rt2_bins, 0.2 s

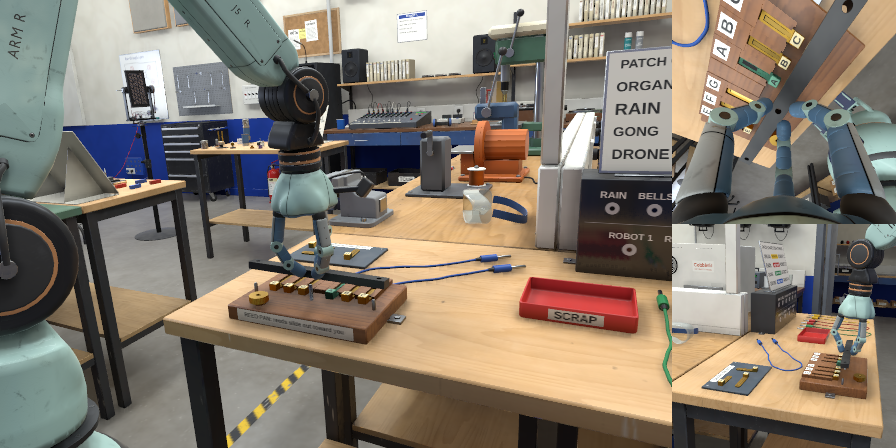R 331 -128 84, 5 0 -100, -100 5 -5, 21, tips 0 -24 149, 14 8 146, -14 8 146. Base. Camera -289 -466 332, 88 41 -25, 41 -91 -6

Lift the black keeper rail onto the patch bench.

0 123 102 135 129 127 128 244 128 128 128 128 128 128 128 128 128 128 128 128
